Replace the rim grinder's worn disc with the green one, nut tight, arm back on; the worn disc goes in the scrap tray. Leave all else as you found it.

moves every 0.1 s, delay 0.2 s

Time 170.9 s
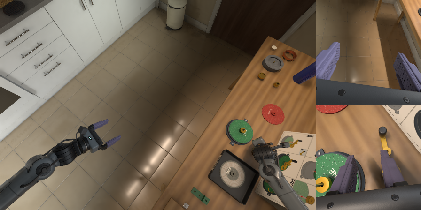C568 R643712281557575534549503413042e616623187 L445678293566550556566496425094e366605197

R511504488505498489500
R508502492504498492500
hold
R502500499501500499500
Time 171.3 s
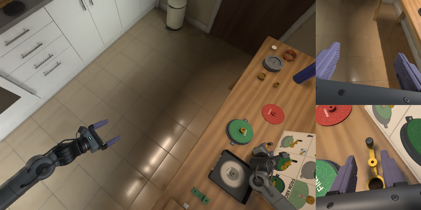C568 R649714275567560543554501416042e618622188 L445678293566550556566496425094e366605197

hold
hold
R505504505
R510509509
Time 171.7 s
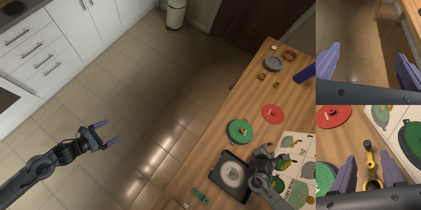C568 R650714274568558544554501416042e618623188 L445678293566550556566496425094e366605197

R509516508500499499500
R504521504
R500520500
R500514500
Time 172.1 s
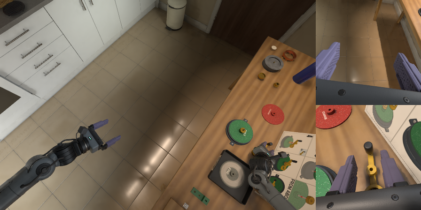C568 R653719277568557545555500416042e617625191 L445678293566550556566496425094e366605197

R500507500
R500502500
hold
R500500500499500500460
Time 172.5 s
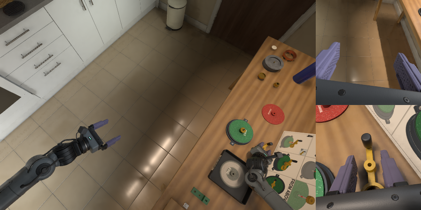C568 R653724277568557545555500416042e614629194 L445678293566550556566496425094e366605197

R500500500499500500460
R501499501500500500460
hold
R500500500500500500472
hold
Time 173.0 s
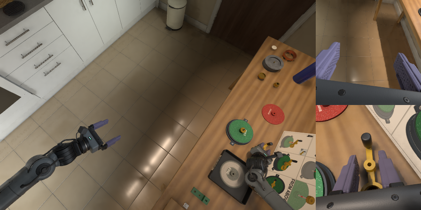C568 R653724277568558545555500416028e614629194 L445678293566550556566496425094e366605197

hold
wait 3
R500494500
R499487500500499500500
R496474504500496500500
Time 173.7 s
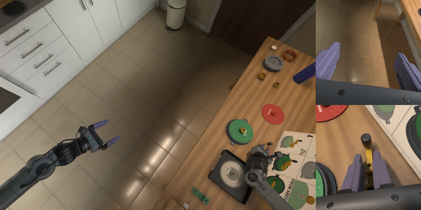C568 R653724277568558545555500416019e614629194 L445678293566550556566496425094e366605197

R490464509500492500500
R482463518500490500500
R473469525500489500500
R466479531500489500500
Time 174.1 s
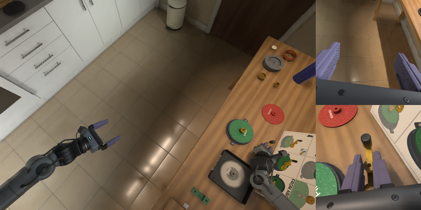C568 R651714279565558549560500420019e620622190 L445678293566550556566496425094e366605197

R464488533501489500500
R465495533501489500500
R468499529500490500500
R474502523500492500500
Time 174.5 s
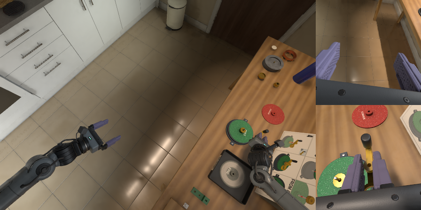C568 R637704292556558559572500431019e624619193 L445678293566550556566496425094e366605197

R481503516500494500500
R490502508
hold
R500500500
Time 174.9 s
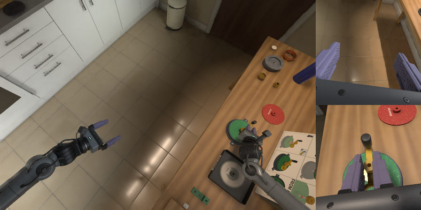C568 R625704302549558566580500441019e622623199 L445678293566550556566496425094e366605197

hold
hold
R501501500
R501502499
R500503499
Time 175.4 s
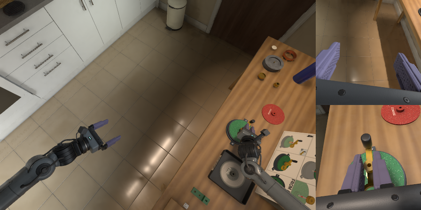C568 R624704303548558566581500441019e622624199 L445678293566550556566496425094e366605197

R500505500
R500506500
R499505500
R500505500
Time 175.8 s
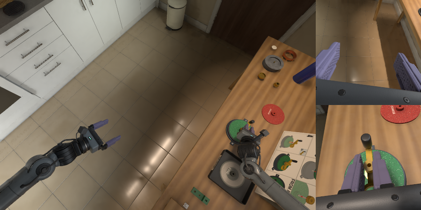C568 R625706303548558566581500441019e621624199 L445678293566550556566496425094e366605197

R500506500
R500506500
R500506500
R500505500
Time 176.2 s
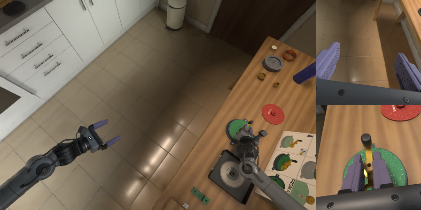C568 R624708303548558566581500441019e620626200 L445678293566550556566496425094e366605197

R500505500
R500505500
hold
hold
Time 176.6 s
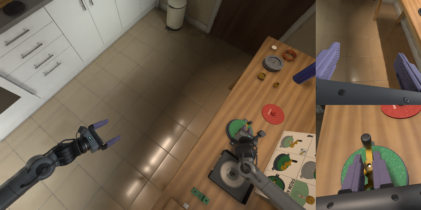C568 R624711303548558566581500441019e619627200 L445678293566550556566496425094e366605197

R500501500500500500518
hold
hold
hold
hold
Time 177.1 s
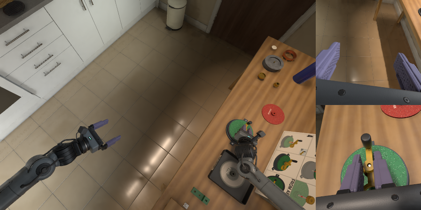C568 R624711303548558566581500441028e618627200 L445678293566550556566496425094e366605197

R500495500
R500487500500500500540
R500477498500498500540e511487492
R498467497500496501540
